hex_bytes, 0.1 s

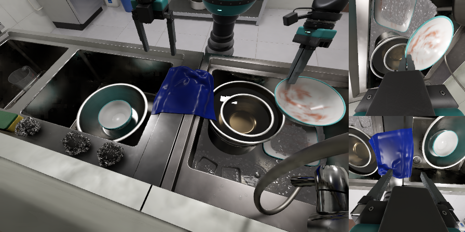R -73 307 429, 2 100 -2, -94 2 35, 80. L 323 391 348, -16 89 -43, 15 -41 -90, 2. Camera 727, -8 85 52, 100 9 0

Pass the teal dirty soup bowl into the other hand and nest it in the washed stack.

7DC7D680684A80989380077D7F47D08367958D8FF3
